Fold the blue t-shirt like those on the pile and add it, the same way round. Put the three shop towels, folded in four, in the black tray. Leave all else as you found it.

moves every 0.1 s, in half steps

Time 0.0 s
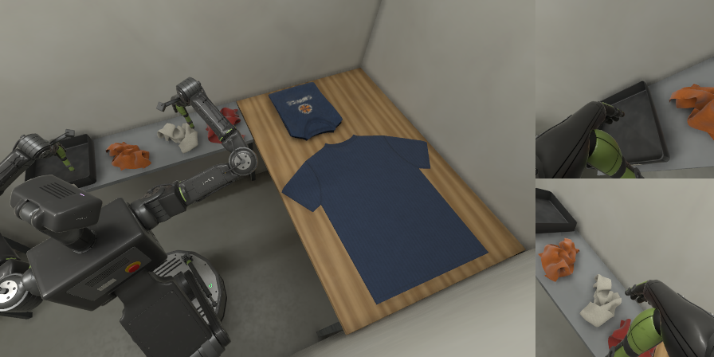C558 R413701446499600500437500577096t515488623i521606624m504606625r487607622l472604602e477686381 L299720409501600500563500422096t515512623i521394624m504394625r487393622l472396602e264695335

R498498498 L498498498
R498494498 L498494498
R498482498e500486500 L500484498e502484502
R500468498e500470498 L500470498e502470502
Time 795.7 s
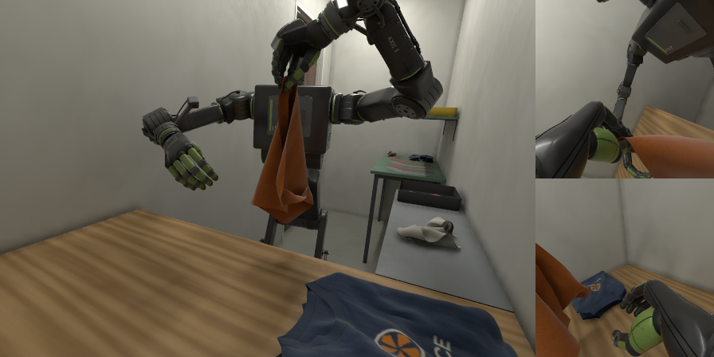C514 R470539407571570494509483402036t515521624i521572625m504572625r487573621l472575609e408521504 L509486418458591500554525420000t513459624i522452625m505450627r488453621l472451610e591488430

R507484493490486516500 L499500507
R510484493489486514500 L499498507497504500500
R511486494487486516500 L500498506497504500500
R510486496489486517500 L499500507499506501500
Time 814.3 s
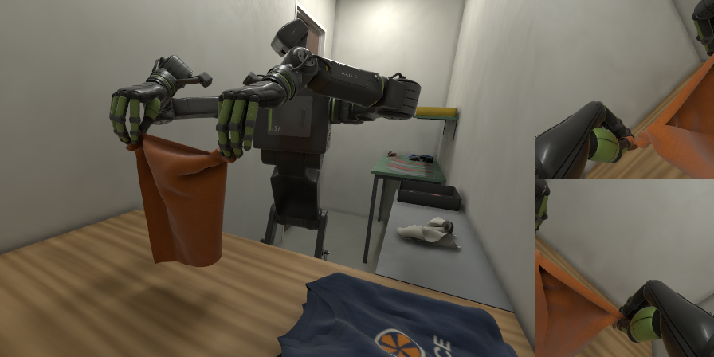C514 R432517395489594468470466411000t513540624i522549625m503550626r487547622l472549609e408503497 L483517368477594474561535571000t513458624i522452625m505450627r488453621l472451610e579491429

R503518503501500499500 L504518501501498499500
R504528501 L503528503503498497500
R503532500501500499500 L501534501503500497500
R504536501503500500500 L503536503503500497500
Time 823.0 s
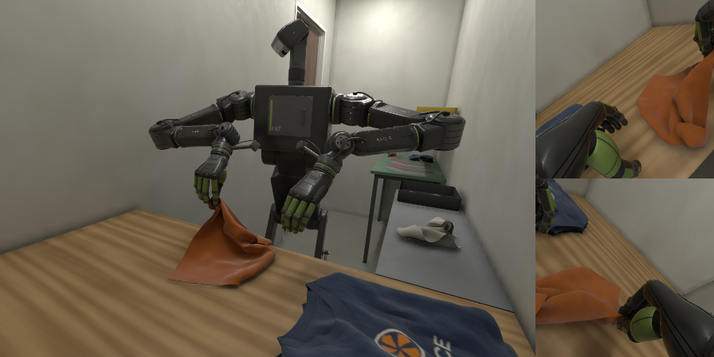C514 R464567446497599490473489404000t513540624i522549625m503549626r487547622l472549609e405526513 L520569419487599511566500575061t515491625i521416626m504416625r488416621l472413609e619509442

R498442484493502501500e498474479 L507478484509502511500
R497442486493500504500 L504478484509502511500
R498442487492500503500 L503480486510500510500
R500442486492502503500 L501480487510500510500
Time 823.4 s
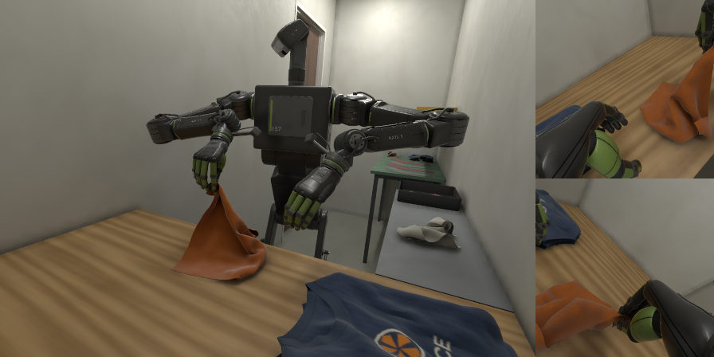C514 R464553442495599484473483405000t513540624i522549625m503549626r487547622l472549609e405521509 L521564415479596519567500574061t515491625i521416626m504416625r488416621l472413609e622507443

R500442486492502503500 L500482489509502511500e504488501
R498442487492502503500 L497482489509502511500
R498442487492500503500 L496482487510500510500
R500442489492500503500 L494482489511500511500
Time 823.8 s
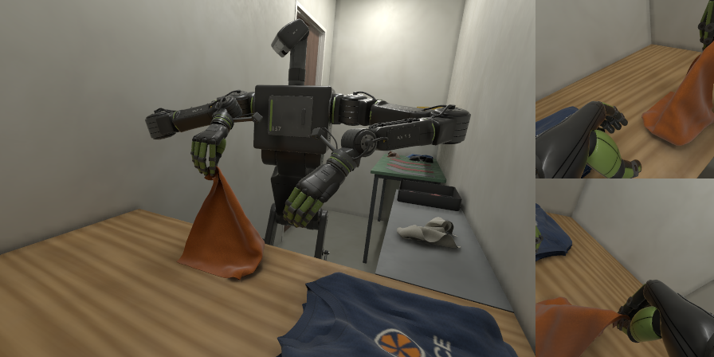C514 R463541438493597478472477407000t513540624i522549625m503549626r487547622l472549609e406517505 L520560412472592526568500573061t515491625i521416626m504416625r488416621l472413609e622505443

R498442487492500503500 L494482489510500513500
R498442487492500503500e501472484 L494484489510500513500
R498442487490502501500e506470483 L494484486511500511500
R500442489490502501500e504472484 L493482487511500511500
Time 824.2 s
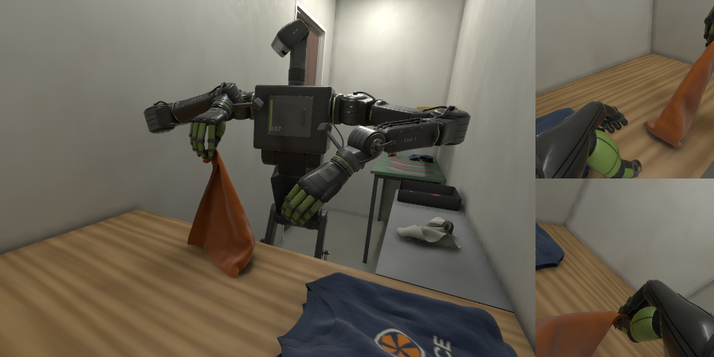C514 R463529435491595472472470409000t513540624i522549625m503549626r487547622l472549609e406511501 L519557409464587534568500573061t515491625i521416626m504416625r488416621l472413609e622506443

R500442489492500503500 L491484489510500510500
R498442487492500503500 L491484489509500511500
R500442489492502503500 L491486489510500513500
R500442489492502503500 L491484486510500513500
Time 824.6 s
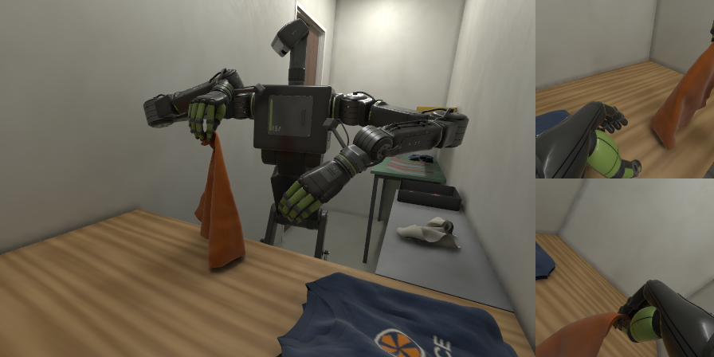C514 R463518432489594467472465411000t513540624i522549625m503549626r487547622l472549609e408506498 L517554407458582540568500573061t515491625i521416626m504416625r488416621l472413609e620508443

R500442489492500503500 L490486487511500511500
R499442490490500501500 L489486489511500511500
R497442489490502501500 L489484489510500513500
R497442489490502504500 L486486489510500513500
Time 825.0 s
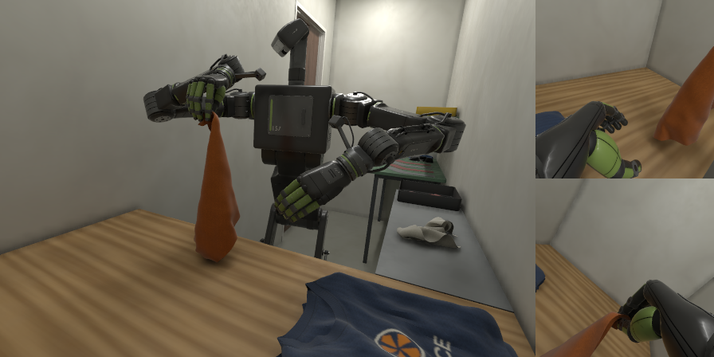C514 R462505428487591460472458414000t513540624i522549625m503549626r487547622l472549609e409500495 L514550404450573547568500573061t515491625i521416626m504416625r488416621l472413609e618511442

R500442489490500504500e506468489 L486486489511500511500
R501442490492500503500e506468491 L486488489510500510500
R499442490490500501500e507472493 L483488489509500511500
R499442490490500501500 L482488490511500511500
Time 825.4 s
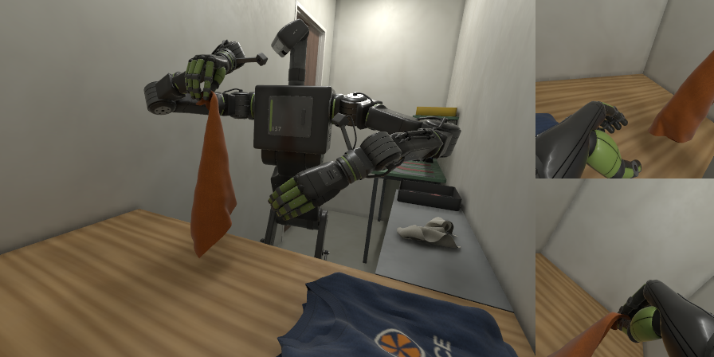C514 R462492425485587454473452417000t513540624i522549625m503549626r487547622l472549609e411494493 L511548401444564552569500573061t515491625i521416626m504416625r488416621l472413609e614514440

R499442490492500503500 L482488490511500511500
R500442492492502503500 L480488489509500511500
R500446492492502503500 L482490490509500511500
R500452492492500503500 L482492493509500508500e473510490
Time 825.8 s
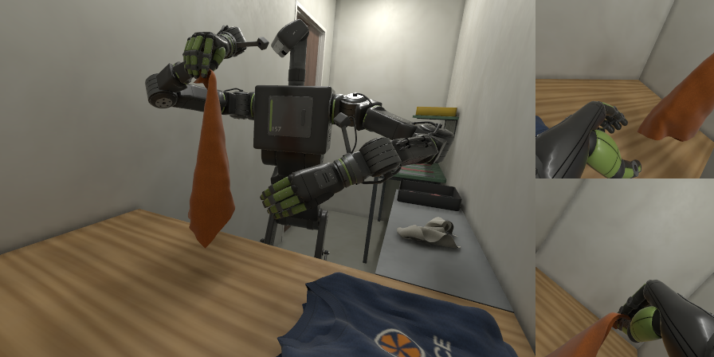C514 R462480422482584449473446420000t513540624i522549625m503549626r487547622l472549609e413488491 L506545398439555557569500573061t515491625i521416626m504416625r488416621l472413609e609518439

R500462494493500501500 L484492496507502507500e479504493
R499470499494500500500 L489494497506500506500
R499482501 L493496499
hold
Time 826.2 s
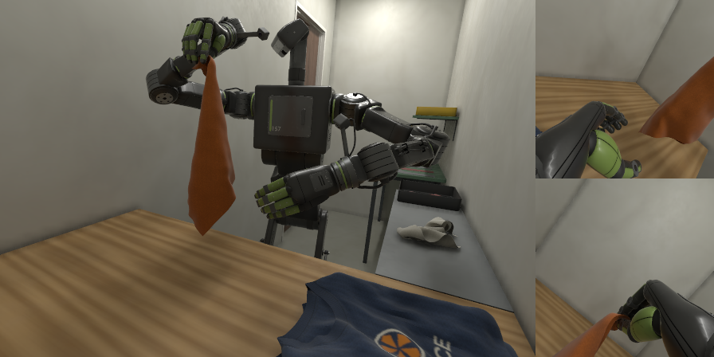C514 R462474420482582446474443422000t513540624i522549625m503549626r487547622l472549609e414485490 L504544397438550560569500572061t515491625i521416626m504416625r488416621l472413609e606518438

hold
hold
hold
hold
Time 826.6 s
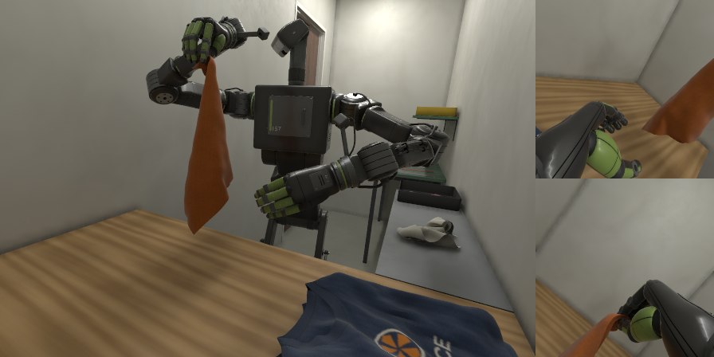C514 R462474421482582446474443422000t513540624i522549625m503549626r487547622l472549609e414485490 L504544397438550560569500572061t515491625i521416626m504416625r488416621l472413609e606518438

hold
hold
hold
hold
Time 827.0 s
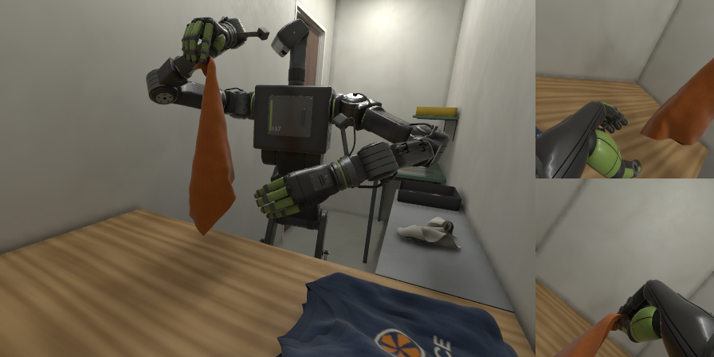C514 R462474421482582446474443422000t513540624i522549625m503549626r487547622l472549609e414485490 L504544397438550560569500572061t515491625i521416626m504416625r488416621l472413609e606518438

hold
hold
hold
hold
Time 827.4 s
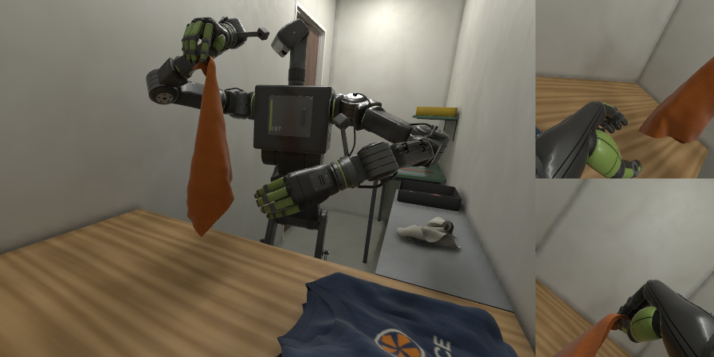C514 R462474421482582446474443422000t513540624i522549625m503549626r487547622l472549609e414485490 L504544397438550560569500572061t515491625i521416626m504416625r488416621l472413609e606518438

hold
hold
hold
hold
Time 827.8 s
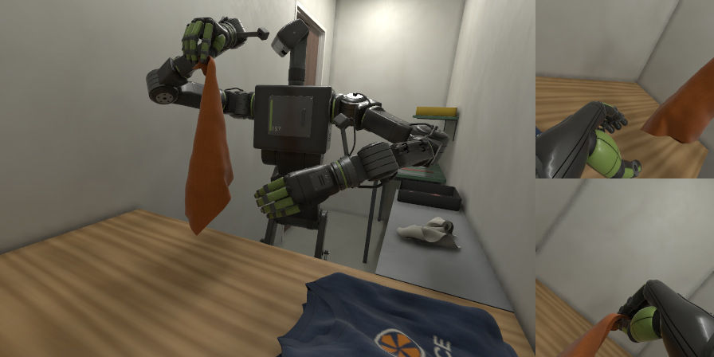C514 R462474421482582446474443422000t513540624i522549625m503549626r487547622l472549609e414485490 L504544397438550560569500572061t515491625i521416626m504416625r488416621l472413609e606518438

hold
hold
hold
hold
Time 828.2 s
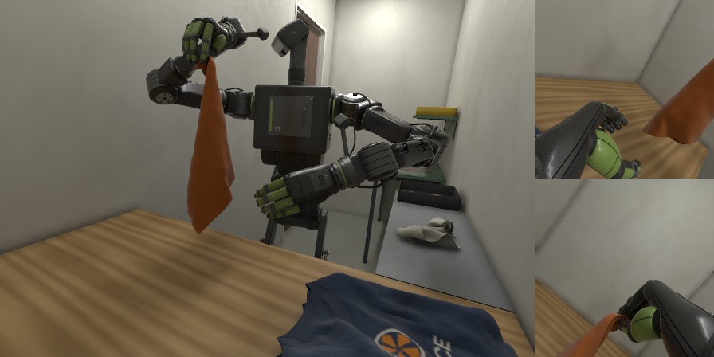C514 R462474421482582446474443422000t513540624i522549625m503549626r487547622l472549609e414485490 L504544397438550560569500572061t515491625i521416626m504416625r488416621l472413609e606518438

hold
hold
hold
hold
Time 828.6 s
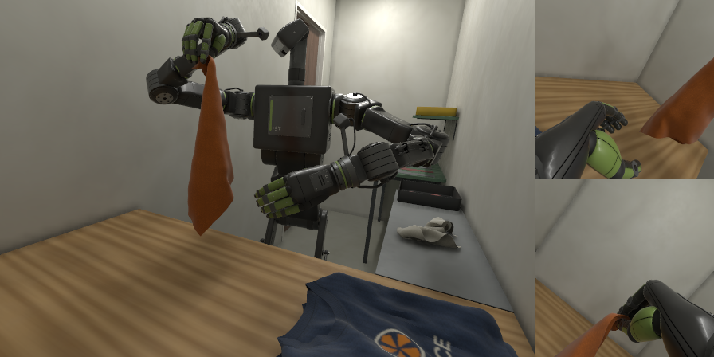C514 R462474421482582446474443422000t513540624i522549625m503549626r487547622l472549609e414485490 L504544397438550560569500572061t515491625i521416626m504416625r488416621l472413609e606518438

hold
hold
hold
hold
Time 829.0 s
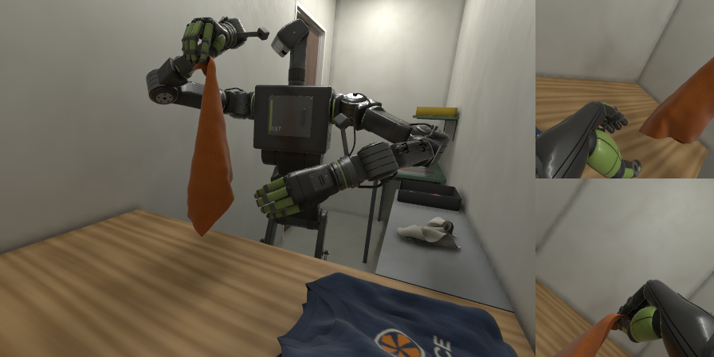C514 R462474421482582446474443422000t513540624i522549625m503549626r487547622l472549609e414485490 L504544397438550560569500572061t515491625i521416626m504416625r488416621l472413609e606518438

hold
hold
hold
hold
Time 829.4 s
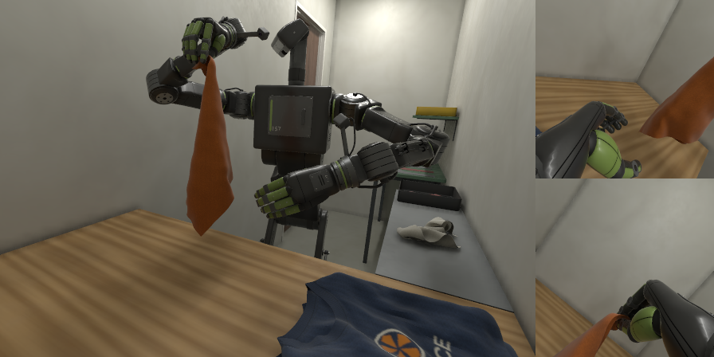C514 R462474421482582446474443422000t513540624i522549625m503549626r487547622l472549609e414485490 L504544397438550560569500572061t515491625i521416626m504416625r488416621l472413609e606518438

hold
hold
hold
hold
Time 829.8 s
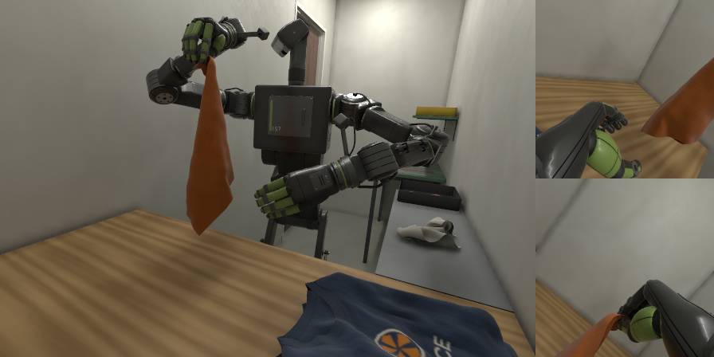C514 R462474421482582446474443422000t513540624i522549625m503549626r487547622l472549609e414485490 L504544397438550560569500572061t515491625i521416626m504416625r488416621l472413609e606518438

hold
hold
hold
hold
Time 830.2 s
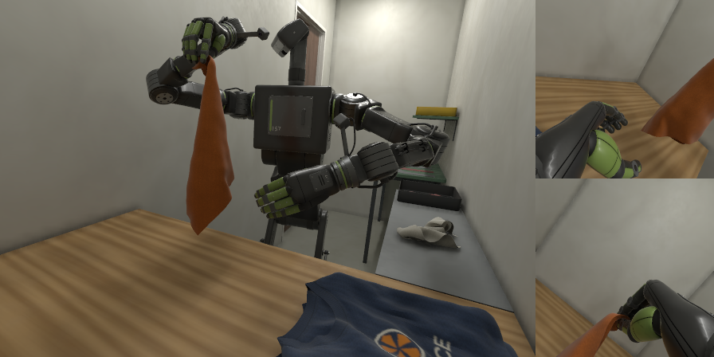C514 R462474421482582446474443422000t513540624i522549625m503549626r487547622l472549609e414485490 L504544397438550560569500572061t515491625i521416626m504416625r488416621l472413609e606518438

hold
hold
R497500506500498500500 L509498503497502497500
R494502509500496500500 L518496504496502496500
R489504511503492500500 L527496504491504494500
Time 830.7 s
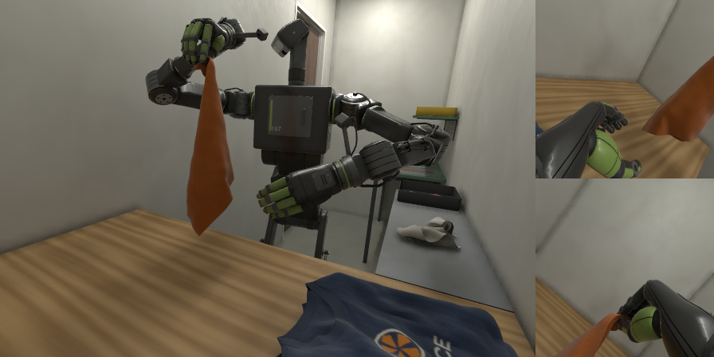C514 R462474421483582446475443422000t513540624i522549625m503549626r487547622l472549609e413486491 L505544397439552560569500572061t515491625i521416626m504416625r488416621l472413609e608518438

R487506513503490500500 L533496507490506493500
R486510514501488499500 L538496507489506489500
R486516514501486499500 L541496507489506489500
R486520514503486500500 L542496508489506489500
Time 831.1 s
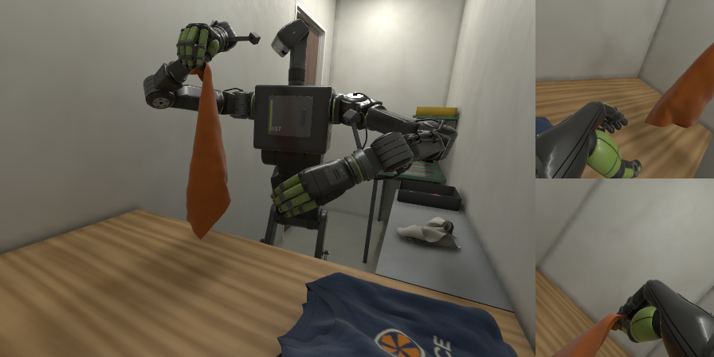C514 R459477423488583446482445418000t513540624i522549625m503549626r487547622l472549609e408490496 L514544398445561557572500569061t515491625i521416626m504416625r488416621l472413609e613515440

R489522511503486500500 L542494508487506487500
R492524509504488499500 L543494511487506487500
R494526509504488499500 L543496511487506490500e526480511
R497532509503488500500 L544498512486508489500
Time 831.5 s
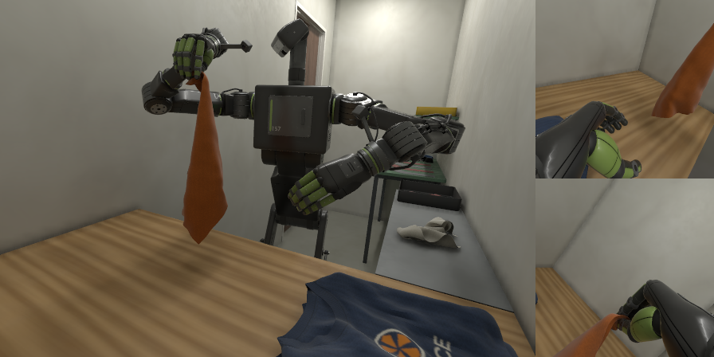C514 R457483425493585448490447416000t513540624i522548625m503549626r487547622l472549609e404495502 L523544399453571553575501566061t515491625i521416626m504416625r488416621l472413609e619511442

R497538509503488500500 L544498515486510489500
R497544506503488500500 L543502517487510487500
R497546506503490500500 L541502515486508489500
R497544503503490500500 L534502517487508490500
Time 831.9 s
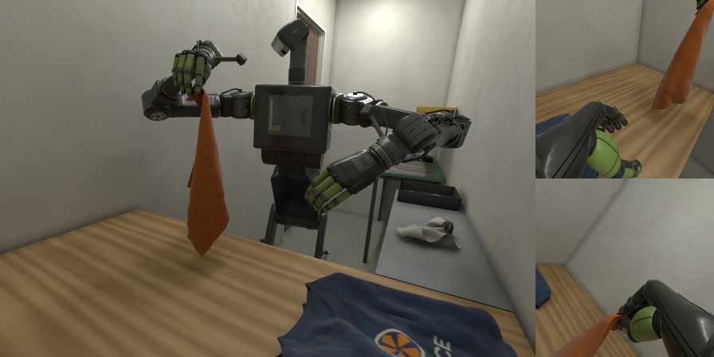C514 R457493426497586449497449414000t512540624i522548625m503549626r487547622l472549609e401501508 L533545402463580548579501561061t515491625i521416626m504416625r488416621l472413609e625508446

R501540499503490500500e493520518 L528500517489508492500
R506538491503492500500e494518511 L526502514490506493500
R510536487503492500500e500514503 L524502513491506494500
R513534482501490499500e506516497 L521502513491506494500
